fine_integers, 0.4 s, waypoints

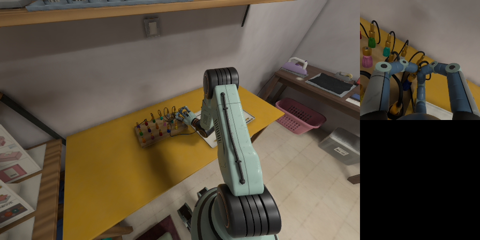R 549 -171 106, 98 13 -13, 13 -99 -5, 5, tips 0 -14 132, 6 6 131, -5 6 130. Base. Head -34 49. Camera 38 166 713, 55 -37 -75, -56 -83 0
54939,-17094,10574,-22676,-910,-19899,509,0,-1436,13214,648,607,13057,-549,634,12995,0,0,0,-5945,8516

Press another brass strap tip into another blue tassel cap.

54917,-17064,9990,-22708,-631,-19762,0,0,-13,12300,-634,-377,11843,613,-344,11869,-7,11,-1,-5931,8514
